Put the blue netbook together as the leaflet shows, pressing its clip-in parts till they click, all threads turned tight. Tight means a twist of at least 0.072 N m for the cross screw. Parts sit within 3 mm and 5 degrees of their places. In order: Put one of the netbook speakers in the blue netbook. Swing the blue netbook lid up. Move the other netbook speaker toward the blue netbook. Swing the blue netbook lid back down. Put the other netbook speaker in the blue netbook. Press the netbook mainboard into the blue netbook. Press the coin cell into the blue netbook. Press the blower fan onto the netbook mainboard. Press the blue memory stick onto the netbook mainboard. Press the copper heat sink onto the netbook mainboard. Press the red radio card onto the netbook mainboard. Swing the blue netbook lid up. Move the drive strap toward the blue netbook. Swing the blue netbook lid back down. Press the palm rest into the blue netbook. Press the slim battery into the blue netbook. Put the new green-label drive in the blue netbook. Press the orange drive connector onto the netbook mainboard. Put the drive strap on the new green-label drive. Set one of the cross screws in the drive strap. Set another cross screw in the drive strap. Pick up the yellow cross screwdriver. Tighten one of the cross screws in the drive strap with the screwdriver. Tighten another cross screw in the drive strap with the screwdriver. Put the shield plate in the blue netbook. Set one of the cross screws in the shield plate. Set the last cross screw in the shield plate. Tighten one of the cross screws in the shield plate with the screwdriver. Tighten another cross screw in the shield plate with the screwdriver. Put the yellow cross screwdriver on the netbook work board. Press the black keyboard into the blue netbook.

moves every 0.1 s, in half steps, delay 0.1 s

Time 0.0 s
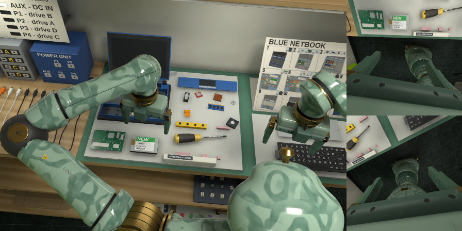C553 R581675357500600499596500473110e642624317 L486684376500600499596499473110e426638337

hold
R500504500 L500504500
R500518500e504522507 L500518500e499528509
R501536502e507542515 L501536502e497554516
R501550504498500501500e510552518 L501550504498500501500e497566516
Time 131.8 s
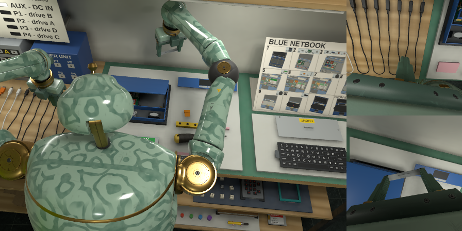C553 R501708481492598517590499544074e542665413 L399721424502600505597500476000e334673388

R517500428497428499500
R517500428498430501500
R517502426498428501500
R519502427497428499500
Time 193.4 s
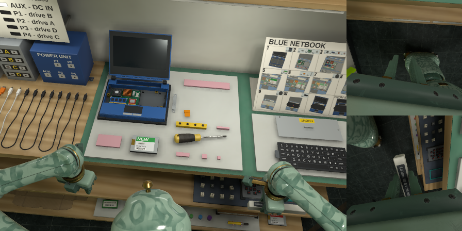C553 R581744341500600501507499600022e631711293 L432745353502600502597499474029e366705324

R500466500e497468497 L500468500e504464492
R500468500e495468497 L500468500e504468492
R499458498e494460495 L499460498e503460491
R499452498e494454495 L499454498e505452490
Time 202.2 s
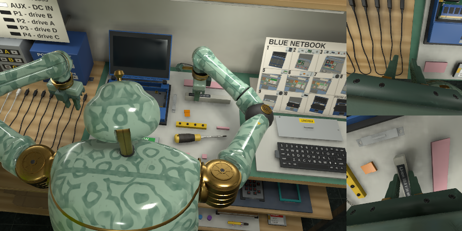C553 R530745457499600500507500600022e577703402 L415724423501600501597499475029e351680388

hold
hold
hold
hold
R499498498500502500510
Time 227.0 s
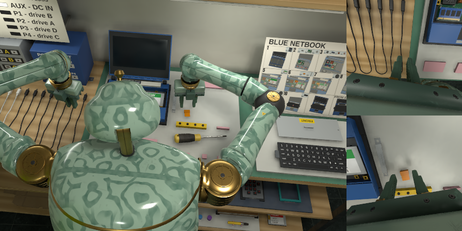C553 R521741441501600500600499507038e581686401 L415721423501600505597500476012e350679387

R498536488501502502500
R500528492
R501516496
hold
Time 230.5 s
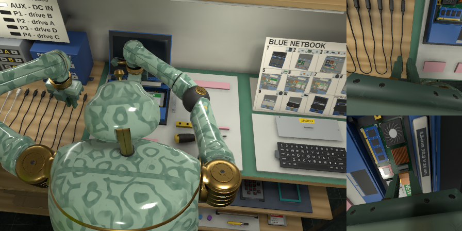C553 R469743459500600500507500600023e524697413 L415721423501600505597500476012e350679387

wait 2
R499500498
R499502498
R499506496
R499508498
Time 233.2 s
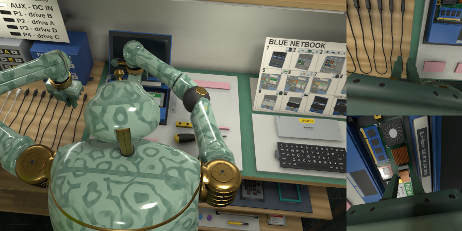C553 R469742459500600500507500600029e525697413 L415721423501600505597500476012e350679387

R521454493500524500500
R537470491500542500500
R553486488500558500500
R560496485500568500500
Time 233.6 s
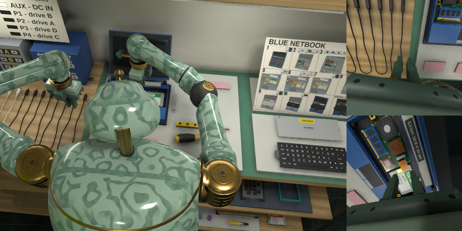C553 R476734457500600501535499594029e534691415 L415721423502600505597500476012e350679387

R562498485498572501500
R562498485498572501500
R562498485498572501500
R562500485498572501500
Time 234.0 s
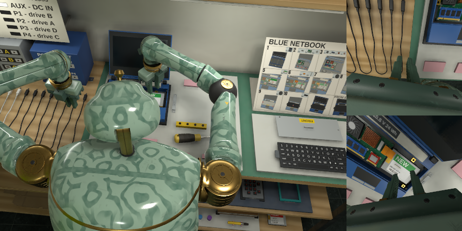C553 R489734454500600501577499564029e549687414 L415721423502600505597500476012e350679387

R562500485498572501500
R562500485500572500500
R562500485500570500500
R553508488498560501500
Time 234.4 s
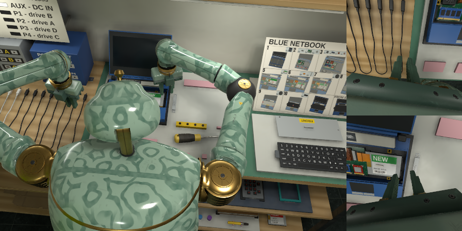C553 R502734452500600501599499516029e562682410 L415721423502600505597500476012e350679387

R539520490498546501500
R523524493500528500500
R511524496500512500500
R504514499
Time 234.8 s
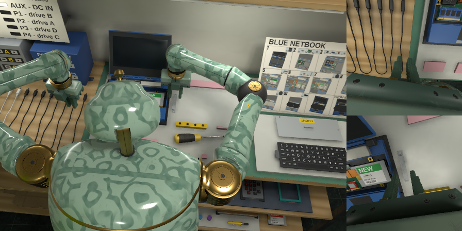C553 R508739450500600501600500493029e567683408 L415721423501600505597500476012e350679387

R500506500
hold
hold
R499504496500500500481
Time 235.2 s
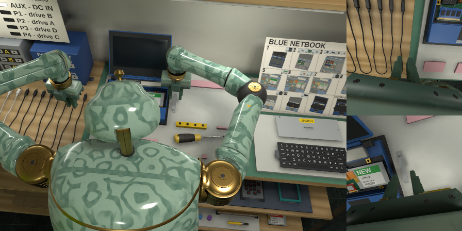C553 R508740450500600500600500493029e567683408 L415721423501600505597500476012e350679387

R498510494
R499518490
R498526488
R496528489
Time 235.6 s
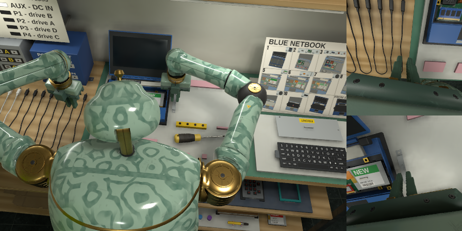C553 R508743449500600500600500493010e567684408 L415721423501600505597500476012e350679387

R497526490e502524499
R498518494
R501512497
hold
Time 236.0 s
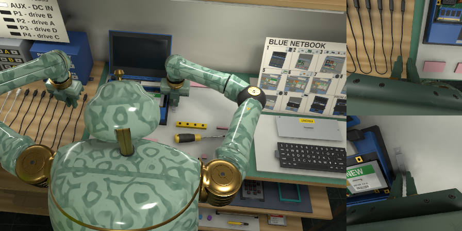C553 R507748447500600500600500493010e568689408 L415721423501600505597500476012e350679387

hold
R499502498500500500490
hold
hold
hold
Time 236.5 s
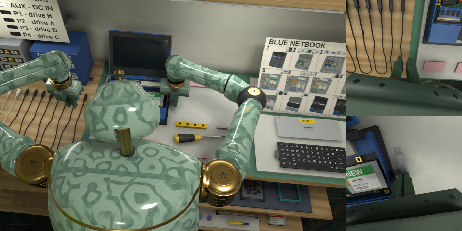C553 R507748447500600500600500493003e568689408 L415721423501600505597500476012e350679387

R499500498
R499492498
R499478498
R496458499
R485444500
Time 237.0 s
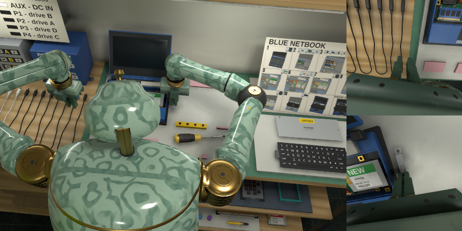C553 R507745447500600500600500493003e568688408 L415721423501600505597500476012e350679387

R456450505
R429470507
R415494510
R421512510
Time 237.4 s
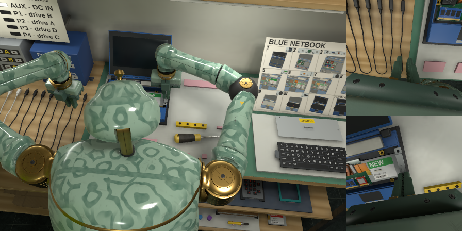C553 R494737449501600500600499493003e556681412 L414721423501600505597500476012e350679387

R449520505501500502500
R477520501
R496512499
hold
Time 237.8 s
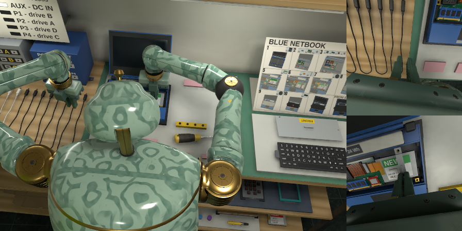C553 R487741450500600500600500493003e550683413 L415721423501600505597500476012e350679387

R500500500
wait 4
R501502497
R501504497
R501506497
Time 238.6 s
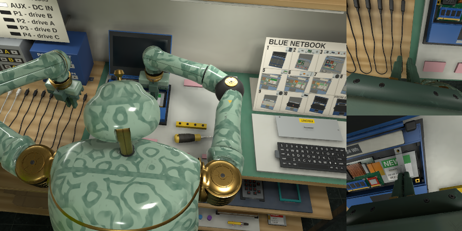C553 R487741450500600500600500493003e550684413 L415721423501600505597500476012e350679387

R499508498
R499510498
R499510498
R501510497
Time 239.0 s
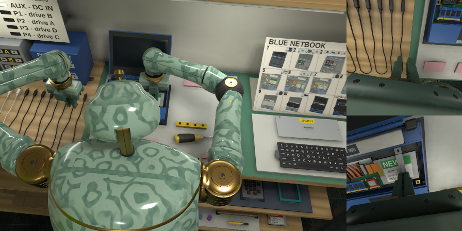C553 R487743450500600500600500493003e550685413 L415721423501600505597500476012e350679387

R501510497
R502508499
R500508500
R500508500
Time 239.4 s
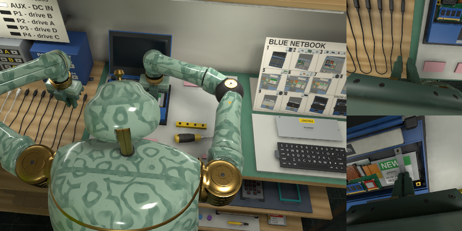C553 R488745450500600500600500493003e550686413 L415721423501600505597500476012e350679387

R500498500
hold
hold
hold
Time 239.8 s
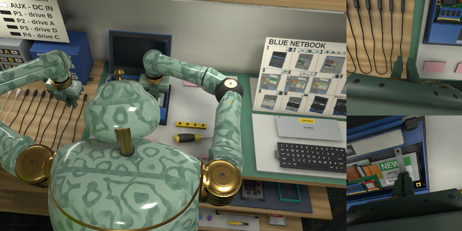C553 R488745450500600500600500493003e550686413 L415721423501600505597500476012e350679387

hold
R499500498
R499500498500500500510
R499498498500500500507
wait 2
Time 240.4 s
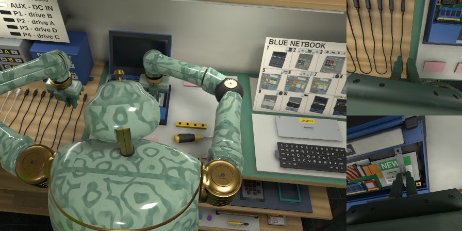C553 R487745450500600500600500493010e550686413 L415721423501600505597500476012e350679387

hold
R499496498
R499490498
R499478498
R502464499
R510456491
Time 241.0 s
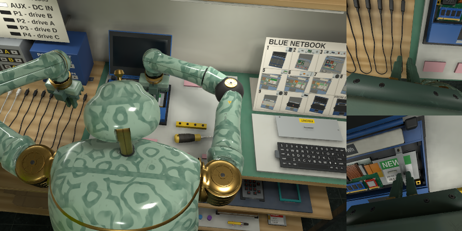C553 R487743450500600500600500493010e550685413 L415721423501600505597500476012e350679387

R521454481
R543468462
R564482442
R581494429
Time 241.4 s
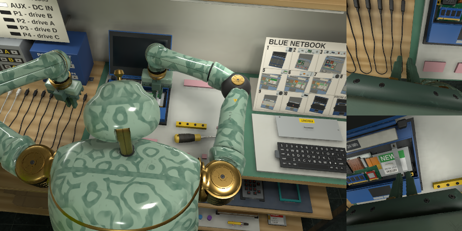C553 R494734444500600500600500493010e561678410 L414721423502600505597500476012e350679387

R585498423
R577506430
R562514443
R539518463
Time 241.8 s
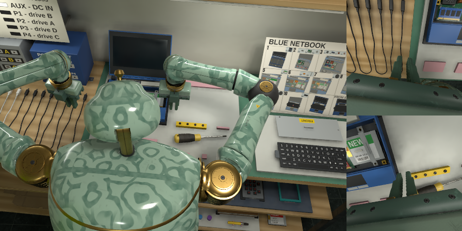C553 R508734431499600501600501493010e576677403 L415721423502600505597500476012e350679387

R517518482
R506512494
hold
hold
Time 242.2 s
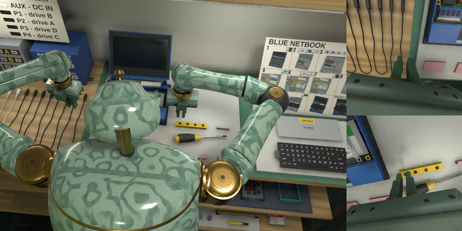C553 R514738426500600500600500493010e581679400 L415721423501600505597500476012e350679387

hold
R499506498499500498513
R499512496
R500520492500502500500
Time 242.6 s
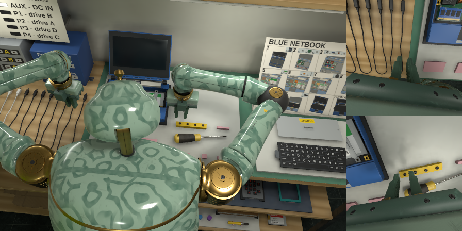C553 R514739426501600500600499493023e581679400 L415721423501600505597500476012e350679387

R499526490
R500528492e503526501
R498524494
R499518496
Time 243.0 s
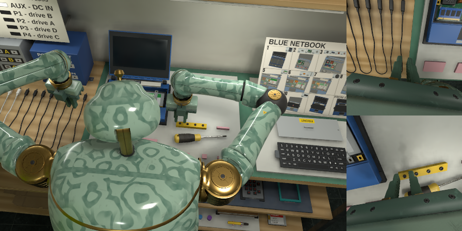C553 R513744424500600500600500492023e581683400 L415721423501600505597500476012e350679387

R501510497
R499504498
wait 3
R500500500
hold
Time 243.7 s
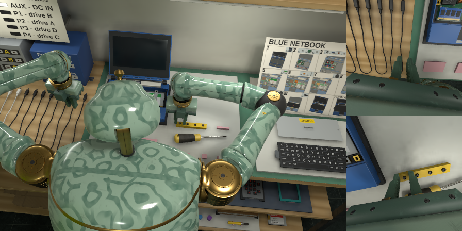C553 R513746424500600500600500492023e581685400 L415721423501600505597500476012e350679387

hold
R499500498502500499478
hold
R500500500500500500500
R500500500
